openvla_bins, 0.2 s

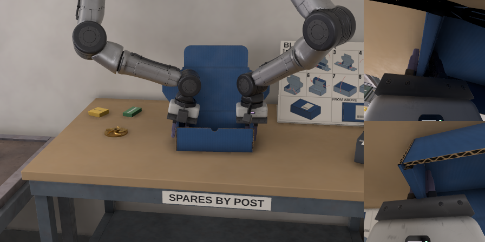R 220 46 1523, 2 93 36, -100 -1 8, 9. L -8 40 1539, -18 91 37, 98 19 -1, 26. Base. Camera 622, -1 -93 -36

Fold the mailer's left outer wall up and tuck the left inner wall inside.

128 128 128 128 128 128 12 127 128 128 128 128 127 3 128 128 128
